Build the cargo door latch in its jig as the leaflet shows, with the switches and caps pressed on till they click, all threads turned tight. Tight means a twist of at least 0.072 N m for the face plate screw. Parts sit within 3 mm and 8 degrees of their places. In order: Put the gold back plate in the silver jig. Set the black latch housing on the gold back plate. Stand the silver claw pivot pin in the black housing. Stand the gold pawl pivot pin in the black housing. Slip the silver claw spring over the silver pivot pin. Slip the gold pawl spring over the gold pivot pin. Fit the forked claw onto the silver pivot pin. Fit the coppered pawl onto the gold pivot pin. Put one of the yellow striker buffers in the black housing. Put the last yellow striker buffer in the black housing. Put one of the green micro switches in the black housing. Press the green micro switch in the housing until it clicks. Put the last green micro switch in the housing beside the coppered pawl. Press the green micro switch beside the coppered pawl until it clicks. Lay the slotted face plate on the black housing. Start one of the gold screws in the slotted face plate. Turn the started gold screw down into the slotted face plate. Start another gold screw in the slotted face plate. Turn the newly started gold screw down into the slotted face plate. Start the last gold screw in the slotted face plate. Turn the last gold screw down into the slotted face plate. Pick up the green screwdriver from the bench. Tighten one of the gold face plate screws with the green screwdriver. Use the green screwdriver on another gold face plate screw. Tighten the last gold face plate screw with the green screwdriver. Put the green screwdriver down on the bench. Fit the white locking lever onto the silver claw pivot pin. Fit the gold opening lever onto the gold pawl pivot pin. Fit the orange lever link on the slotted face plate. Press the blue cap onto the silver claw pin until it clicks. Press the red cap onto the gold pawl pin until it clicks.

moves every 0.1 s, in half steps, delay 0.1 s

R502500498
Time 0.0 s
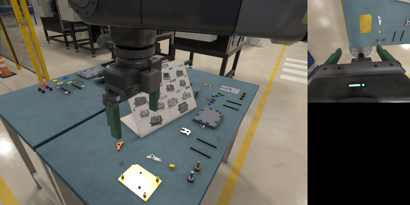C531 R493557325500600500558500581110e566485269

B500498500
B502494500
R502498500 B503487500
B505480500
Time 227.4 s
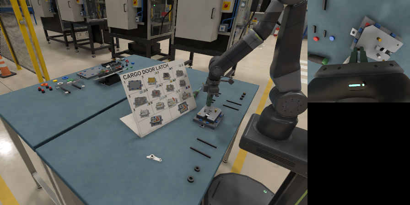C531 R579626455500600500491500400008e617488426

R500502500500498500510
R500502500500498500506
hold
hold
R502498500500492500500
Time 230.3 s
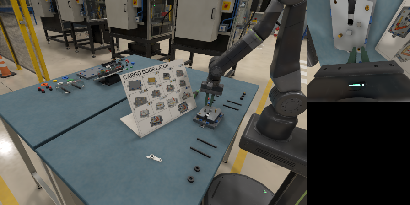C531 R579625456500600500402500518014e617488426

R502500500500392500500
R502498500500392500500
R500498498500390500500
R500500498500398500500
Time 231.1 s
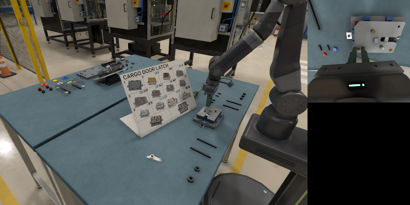C531 R579626455500600500450500414014e617488426

hold
hold
hold
R502498500500506500500
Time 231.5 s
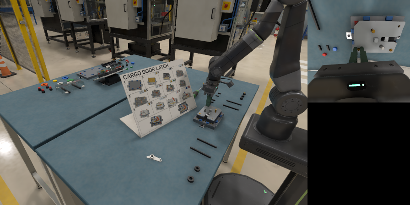C531 R578626455500600500449501414008e617488426

R502500500500546500500
R502500500500588500500
R502502500500606500500
R502502500500608500500
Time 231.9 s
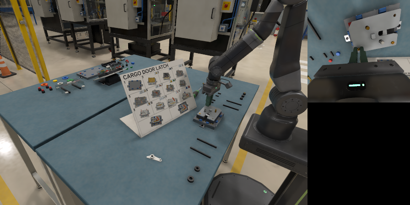C531 R578626456500600500417500445007e617488426

R502502498500608500500
R500502498500608500500
R500502498500608500500
R500502500500610500500
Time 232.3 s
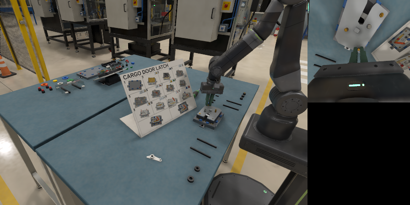C531 R579626456500600500403500524007e617488426

R500502500500610500500
R500502500500608500500
R500502500500608500500
R500502500500610500500
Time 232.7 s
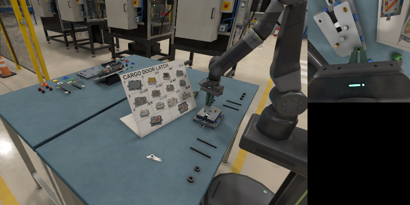C531 R579626455500600500452500588007e617488426

R500502500500610500500
R500502500500608500500
R498502500500608500500
R500502500502608500500
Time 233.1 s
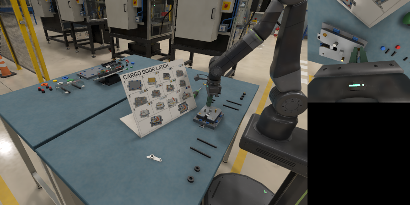C531 R579626455500600500533500594007e617488426

R500502502502608500500
R500502502500610502500
R500502502500610502500
R500502502500608500500
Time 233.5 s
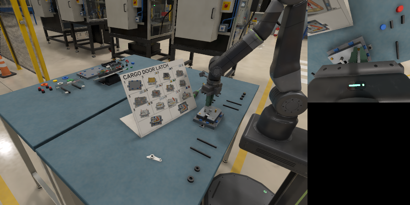C531 R579626455500600500588500548007e617488426

R500502502500608500500
R500502502500610500500
R500502502502610500500
R502502502502608500500
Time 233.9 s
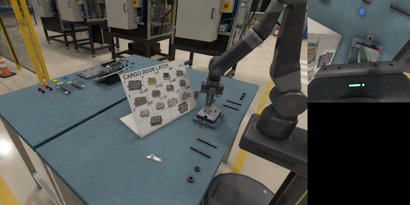C531 R578626455500600500591500458007e617488426

R502502502500608500500
R502502502500608500500
R502502502500608500500
R502502500500602500500
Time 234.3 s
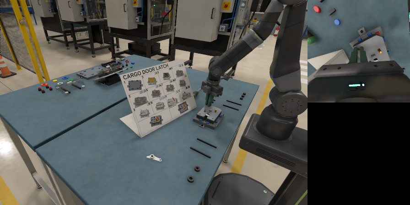C531 R578626455500600500540500408007e617488426

R502502500500564500500
hold
hold
R502502500500500498500
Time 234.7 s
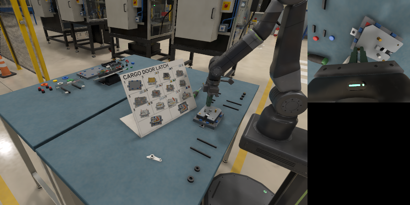C531 R578626455500600500492500400007e617488426

hold
hold
R502502500500498500510
R502502500500498500507
hold
